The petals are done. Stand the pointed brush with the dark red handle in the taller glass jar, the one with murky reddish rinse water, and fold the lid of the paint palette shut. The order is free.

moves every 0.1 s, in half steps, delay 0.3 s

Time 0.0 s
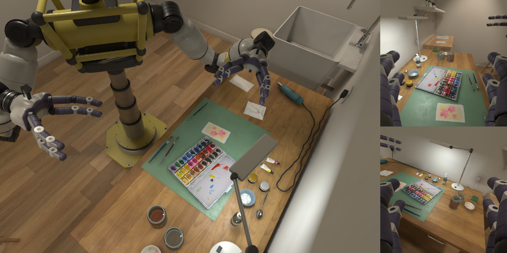C555 R402678370594520472476479405202t529383735i529616735m471616735r471384735e261759418 L562693439454511412411497546202t529617735i529383734m471383734r471617734e549771573

hold
R500494500e476478497 L500494500e498498493
R500480500e439440493 L500482500e495490485
R497464500e420408489 L500464500e495474479
R497452503e427400490 L500452500e501464479
R499448501e439402490 L500448500e503458481
R499452499e447408492 L499454499e502460486
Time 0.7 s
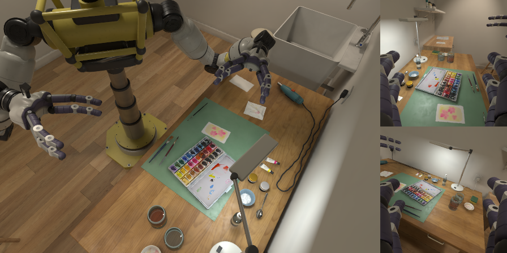C555 R402675370594520471476479405202t529383735i529616735m471616735r471384735e256754417 L562691439454511412411497546202t529617735i529383734m471383734r471617734e548770572

R497464500e453422501 L500462500e495466490
R499478501e459438509 L500478500e488476492
Re471464508 Le490490493
hold
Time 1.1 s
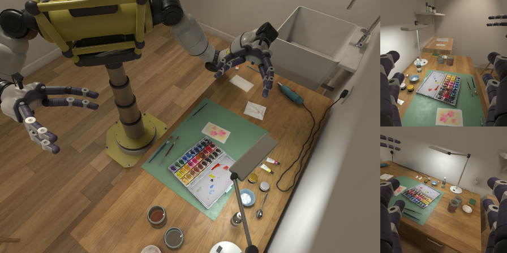C555 R402665370594521471476479405202t529383735i529616735m471616735r471384735e243733414 L562680439454511412411497546202t529617735i529383734m471383734r471617734e548762568

hold
hold
hold
hold
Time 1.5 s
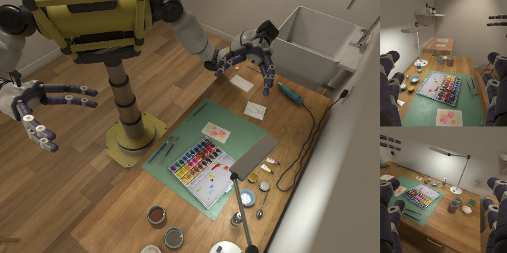C555 R402663370594520472476479405202t529383735i529616735m471616735r471384735e237724415 L562679439454511412411497546202t529617735i529383734m471383734r471617734e546759567

hold
R500500500
hold
hold
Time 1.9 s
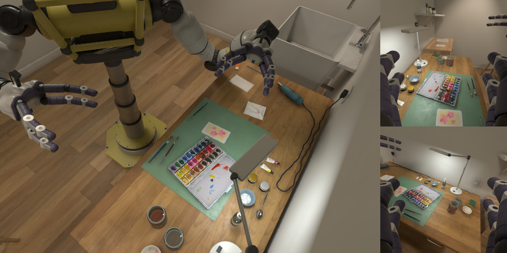C555 R402663370594520472476479405202t529383735i529616735m471616735r471384735e237724415 L562678439454511412411497546202t529617735i529383734m471383734r471617734e547759566

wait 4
L488506492503500500500t500488500i500512500m500512500r500488500
L474514484506502500500
L455522475511502500500t500489500i500511500m500511500r500489500
L445528468514502499500t500494500i500511500m500511500r500489500
L438532464515504498500t500495500i500511500m500511500r500489500
L436536463515504498500t500495500i500511500m500511500r500489500
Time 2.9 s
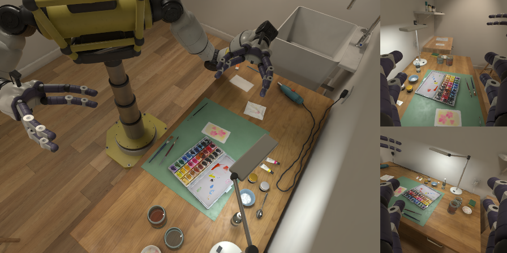C555 R402663370594520472476478405202t529383735i529616735m471616735r471384735e237724415 L559680437453513413412496547188t529607735i529393735m471393735r471607735e547759567

L435536462517504499500t500493500i500511500m500511500r500489500
L435536462517504499500t500492500i500511500m500511500r500489500
L433536463517504499500t500492500i500511500m500511500r500489500
L435536462517504499500t500492500i500511500m500511500r500489500
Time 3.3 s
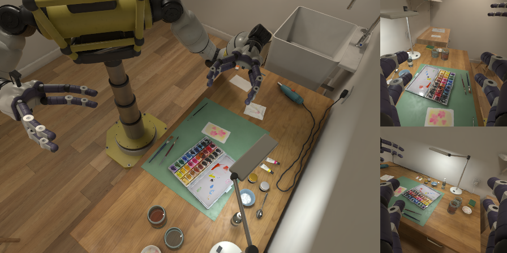C555 R402663370594520472476478405202t529383735i529616735m471616735r471384735e237724415 L546687430451523416413491548168t529599735i529406735m471406735r471594735e549757568

L436536463515504498500t500492500i500512500m500512500r500489500
L436538460515506498500t500491500i500512500m500512500r500489500
L438538462517506499500t500491500i500512500m500512500r500488500
L436540460517504499500t500490500i500512500m500512500r500488500
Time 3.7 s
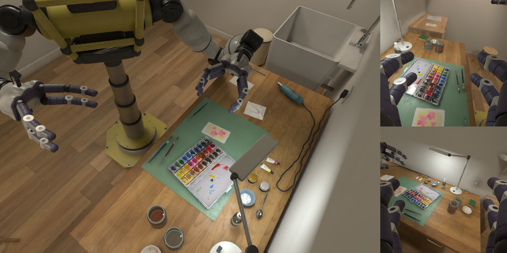C555 R402663370594520472476478405202t529383735i529616735m471616735r471384735e237724415 L532696422449534421414485549145t529589735i529419735m471419735r471581735e555753567

L436540460515504498500t500490500i500512500m500512500r500488500
L438538462515504498500t500490500i500512500m500512500r500488500e526484451
L438538464517504499500t500491500i500512500m500512500r500488500
L435540464517504499500t500489500i500512497m500512497r500488498
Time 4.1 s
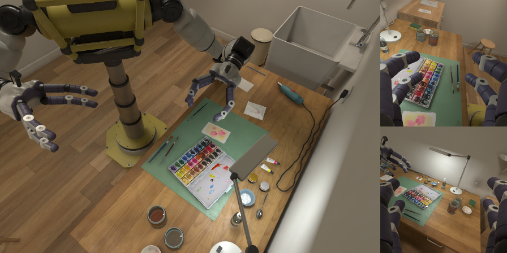C555 R402663370594520472476478405202t529383735i529616735m471616735r471384735e237724415 L518705413447544428415480549119t529578735i529433735m471433735r471567735e562748561

L435542464515504498500t500488499i500512489m500512489r500488490
L436542463514504499500t500488500i500511484m500511484r500488484e504498433
L439542463516504501500t500488500i500512480m500512480r500487479e496504428
L439546463516504501500t500488493i500511486m500511486r500489485e488506424
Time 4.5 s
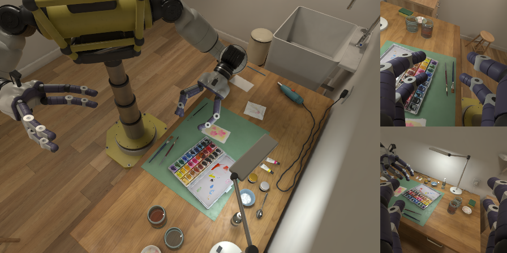C555 R402663370594520471476478405202t529383735i529616735m471616735r471384735e237724415 L504714405446554435416475549092t529565735i529448734m471448734r471553734e568744549

L440548461517504499500t500488485i500511492m500511492r500490492
L440548461517504499500t500488480i500509498m500509498r500491498
L442550463517504499500t500488483i500513499m500513499r500487499
L446552464515504498500t500490490r500489500
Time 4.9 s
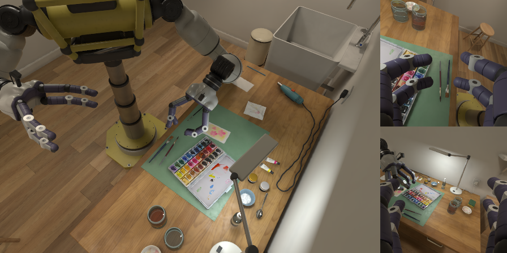C555 R402663370594520471476478405202t529383735i529616735m471616735r471384735e237724415 L491724398445561444418469548059t529549733i529465713m471465713r471535713e568744534

L448556465514504499500t500493496i500505500m500505500r500495500e465518438
L450560465514504499500t500493499i500503500m500503500r500497500e461520442
L455564469517504499500t500488500e464516451
L466560475515502498500t500499499i500503499m500503499r500497499e471510460
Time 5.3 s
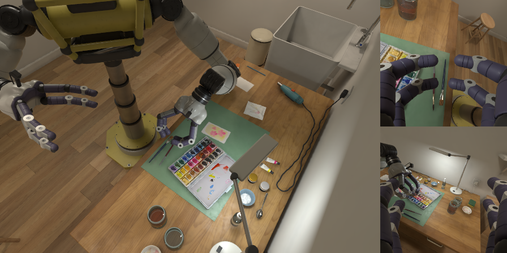C555 R402663370594520472476478405202t529383735i529616735m471616735r471384735e237724415 L479735391444569454419464546030t529533712i529478710m471478710r471522711e564745518

L474550481511502500500t500496500i500501500m500501500r500499500
L484538488507500498500t500499499i500502499m500502499r500498499
L495520493t500495499i500504498m500504498r500496498
L499506499t500499500i500501500m500501500r500499500
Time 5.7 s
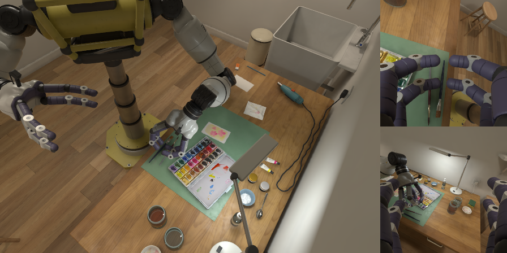C555 R402663370594520472476478405202t529383735i529616735m471616735r471384735e237724415 L469749384443574464420459544016t529523711i529481710m471481710r471519710e557748507

L500500500500500500500t500498499i500503499m500503499r500497499
Lt500498501i500497502m500497502r500503502
L501500499r500503501
R500500500 Lt500499501
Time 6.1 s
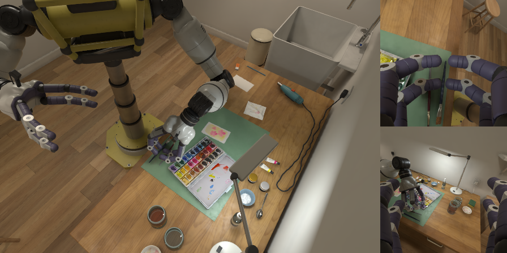C555 R402663370594520472476479405202t529383735i529616735m471616735r471384735e237724415 L467754383443575467420458543012t529521710i529484709m471484709r471516709e555749505

hold
L500506500
L499516501
L499528501
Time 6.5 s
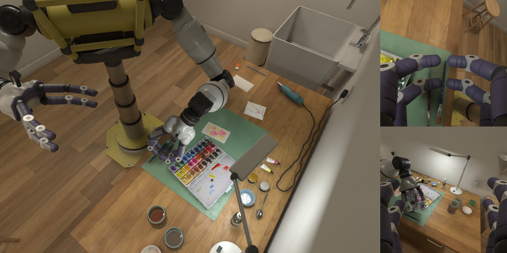C555 R402663370594520472476479405202t529383735i529616735m471616735r471384735e237724416 L467754383443575467420458543012t529519710i529481711m471481711r471519710e555749505

L500536500
L500536500
L499532501e491514519
L503524500
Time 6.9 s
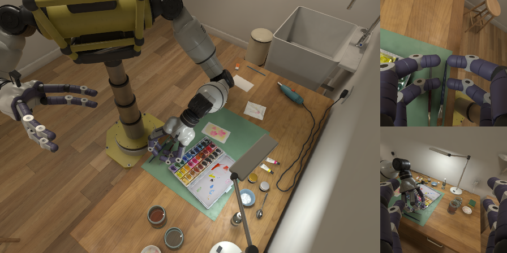C555 R402663370594520472476479405202t529383735i529616735m471616735r471384735e237724416 L467758383443575467420458543013t529519710i529481711m471481711r471519710e555750506

L505516494
L509508490
L512504487
L514500485
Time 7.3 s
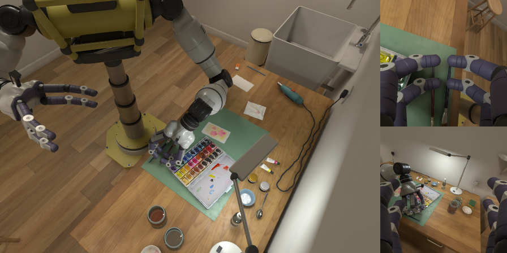C555 R402663370594520472476479405202t529383735i529616735m471616735r471384735e237724415 L467764383442575467420457543013t529519711i529481711m471481711r471519710e553752510

L511500488m500499500
L507500493
hold
Lm500498500
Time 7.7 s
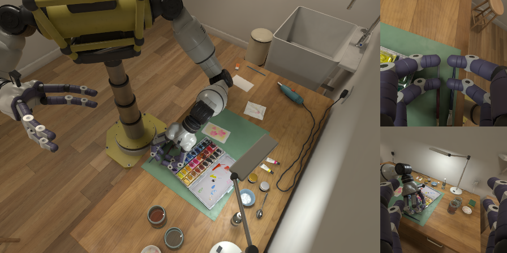C555 R402663370594520472476478405202t529383735i529616735m471616735r471384735e237724416 L469765380443575467420458543013t529519711i529481711m471482711r471519710e554751509

hold
hold
L499502501495500493500
L497504503491500486500
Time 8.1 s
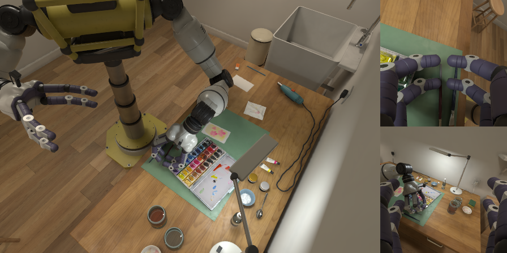C555 R402663370594520472476479405202t529383735i529616735m471616735r471384735e237724416 L470765379443575467420458543013t529519711i529481711m471482710r471519710e554751508

L494504503489500479500
L494502503488500475500m500500501
L492502503486500474500m500501500
L493506505488500478500
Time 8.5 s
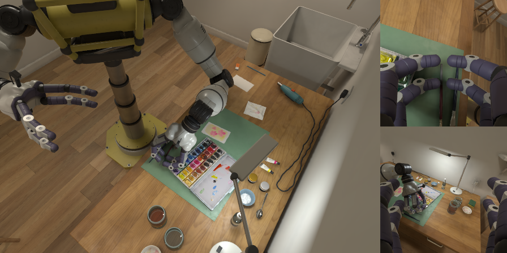C555 R402663370594520472476479405202t529383735i529616735m471616735r471384735e237724416 L470766380447577465418463544013t529519711i529481711m471480710r471519710e554751508

L496510502491500486500e494506503
L500512500497500494500e493508505
L500512500
L500510500
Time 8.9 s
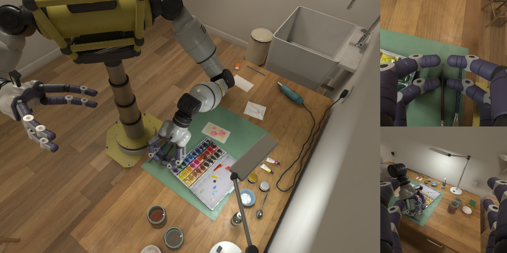C555 R402663370594520472476479405202t529383735i529616735m471616735r471384735e237724416 L469767380461582457413483546013t529519711i529481711m471480711r471519710e555750508

hold
hold
Lt500495500i500505500m500504501r500495500
hold
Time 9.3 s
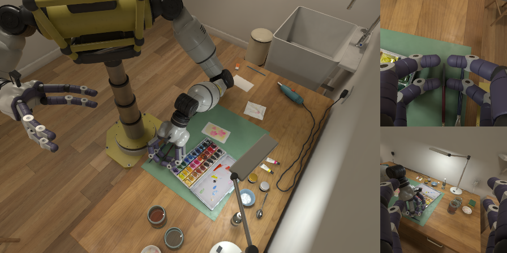C555 R402663370594520472476479405202t529383735i529616735m471616735r471384735e237724415 L470769380464582456412486546013t529519711i529481711m471481710r471519710e554751508

Li500505500m500504501r500495500
Lt500496500i500505500m500505500r500495500
Li500505500m500505500r500495500
Lt500496500i500505500m500505500r500495500
Lt500501500i500501499m500501500r500499499
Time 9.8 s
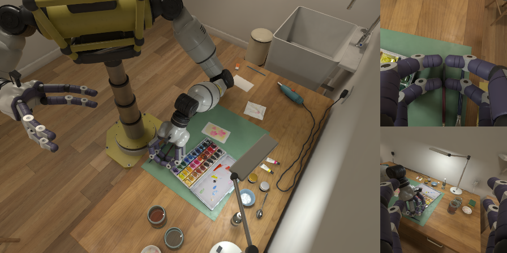C555 R402663370594520472476479405202t529383735i529616735m471616735r471384735e237724415 L470769380464582456413486546004t529514710i529485711m471485710r471515711e554751508

L499498501t500501499i500501498m500501499r500498498
L497490500
L500478500i500501499
L504466498
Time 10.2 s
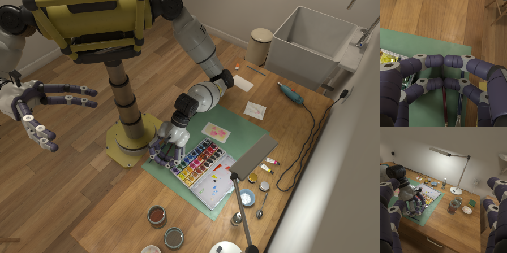C555 R402663370594520472476479405202t529383735i529616735m471616735r471384735e237724415 L470769380464582456413486546000t529512711i529489711m471487711r471513712e555751508

L507452495
L508440494e504482469
L508436494e503482464
L508436494e507480463
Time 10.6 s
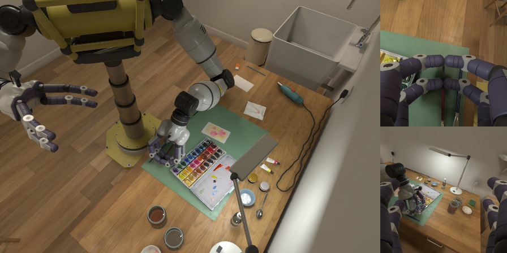C555 R402663370594520472476478405202t529383735i529616735m471616735r471384735e237724415 L470765380464582456413486546000t529513710i529489710m471487711r471512711e555749507

L507446495e507480466
L506460497e503484476
L503478497
hold
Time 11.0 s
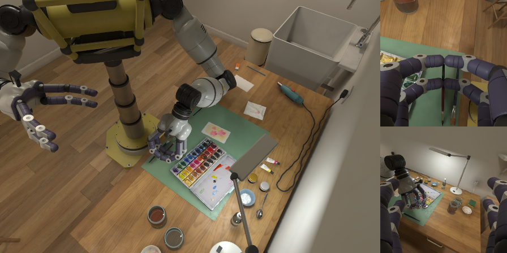C555 R402663370594520472476478405202t529383735i529616735m471616735r471384735e237724416 L471752379464582456412486546000t529513710i529489710m471487711r471512711e557745500

hold
hold
L500484500497500500500
L500466497497502500500t500498499i500503498m500504498r500496498
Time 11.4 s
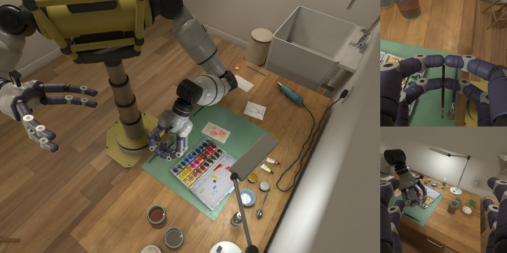C555 R402663370594520472476479405202t529383735i529616735m471616735r471384735e237724416 L472746378464582456413486546000t529513710i529489710m471487711r471512711e557743496

L498442490493504502500t500496498i500506497m500507496r500493496
L495426479489506503500t500495497i500508496m500509495r500491495e500482467
L490416469486508503500t500499500i500502499m500504498r500496498e496482461
L488416457483508504500i500501500m500503499r500498499e494482459
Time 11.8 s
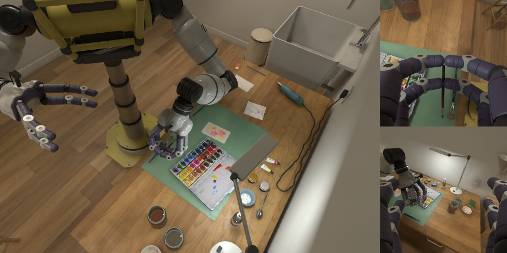C555 R402663370594520472476478405202t529383735i529616735m471616735r471384735e237724416 L472743378463581455413486547000t529513710i529489710m471487711r471512711e558742495

L486416447479508505500t500501501i500499500e490482458
L483426441480508506500t500501500e486486460
L482432431479508505500t500500499i500501499e481488458
L481438426479508505500t500498499i500503499m500504498r500496498e477490460
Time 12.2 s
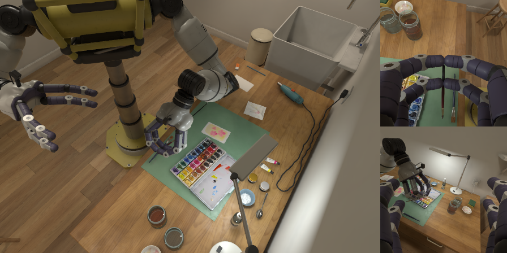C555 R402663370594520472476478405202t529383735i529616735m471616735r471384735e237724416 L470725371459576449416490553000t529512710i529490710m471487711r471512711e557738487

L477444422478508507500t500496498i500506497m500507496r500493496e473494461
L480450419478508507500t500495498i500508496m500509495r500491495e473496464
L478458415478508507500t500499500i500502499m500504498r500496498e469500466
L476462410478506507500i500501500m500502498r500497498e465502467
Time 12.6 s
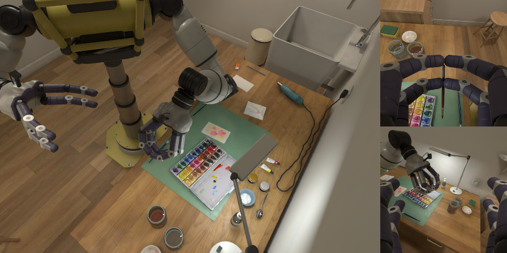C555 R402663370594520472476478405202t529383735i529616735m471616735r471384735e237724415 L466710357453567443420495560000t529513710i529490710m471487711r471512711e554734477

L475470409476506505500t500501500i500499500e463504469
L476474408476506505500e462504470
L478484403478506507500e458508472
L478492403478506507500t500498499i500502499m500504498r500496498e458510475
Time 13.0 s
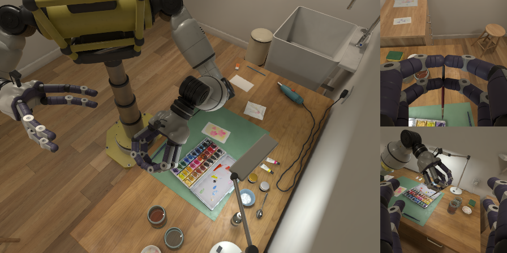C555 R402663370594520471476478405202t529383735i529616735m471616735r471384735e237724415 L461699338446557438425500566000t529512710i529490710m471487711r471512711e547731467

L478506406476504505500t500496498i500506497m500507496r500493496e457514479
L481514412478502507500t500495497i500508496m500509495r500492495e457516485
L487518431482502505500t500497499i500505498m500507497r500494497e464516492
L492518452486500503500t500500501i500501500m500503499r500498499
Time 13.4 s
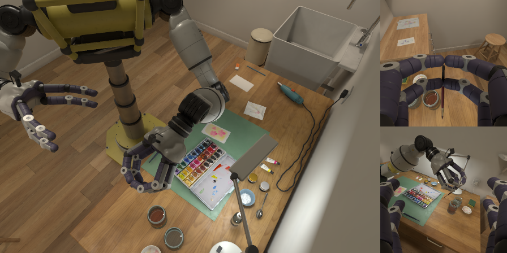C555 R402663370594520472476478405202t529383735i529616735m471616735r471384735e237724415 L455694318439546435430507571000t529513710i529489710m471487710r471512710e539730459

L496514475t500501500i500499500
L500508492496496502500
hold
Lt500499499i500502499m500504498r500496498
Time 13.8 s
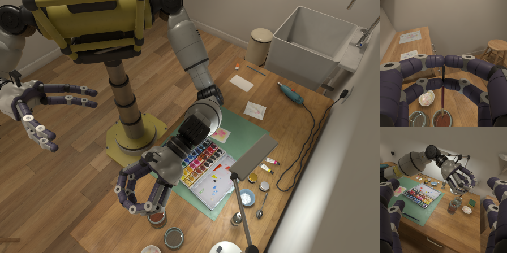C555 R402663370594520472476479405202t529383735i529616735m471616735r471384735e237724415 L452697303435536433433513573000t529512710i529490710m471487711r471512710e532731455

Lt500496498i500506497m500507496r500493496
L500508503t500495498i500508496m500509495r500491495
L503518503t500496499i500505498m500507497r500494497
L507534504t500500501i500499500m500503499r500498499
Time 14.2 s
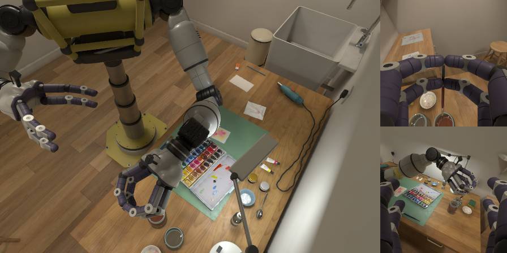C555 R402663370594520472476479405202t529383735i529616735m471616735r471384735e237724415 L452697302436535432431514571000t529513710i529489710m471487711r471512710e531732455

L509550505t500501500
L510558507
L512562505e498530528
L514564505t500498499i500504498m500505497r500495497e496530528
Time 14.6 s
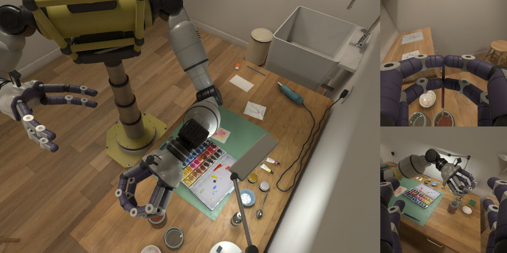C555 R402663370594520472476479405202t529383735i529616735m471616735r471384735e237724416 L452701302436535431431514571000t529512710i529490710m471487711r471512711e531734457

L513562504t500495498i500507496m500509495r500491495e497526527
L512558505i500508496e500522524
L509554505t500499500i500502500m500504498r500496498e499520521
L509544502t500501500i500499500m500503498r500498498e498516517
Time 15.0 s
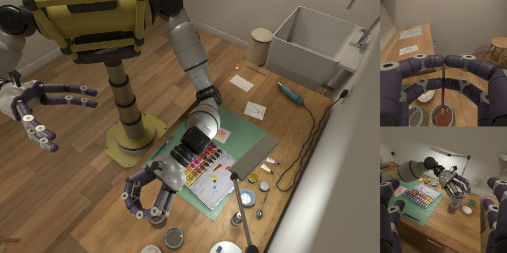C555 R402663370594520472476479405202t529383735i529616735m471616735r471384735e237724415 L455715303436535431431514571000t529513710i529489709m471487711r471512711e531740463

L506532503
L503524503
L501516501t500499499i500502499m500504498r500496498
L503510500t500497498i500505497m500507496r500493496
